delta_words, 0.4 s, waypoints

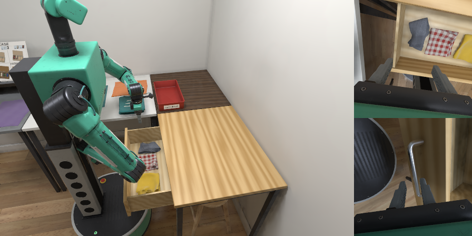R -396 992 823, 57 82 9, 80 -58 15, 29. L -247 816 1055, 1 100 2, 18 2 -98, 82. Base. Camera 1739, 0 62 79, 100 1 0

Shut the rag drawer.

R right 28 down 36 away 5 L right 0 tipaway 0 B500500500
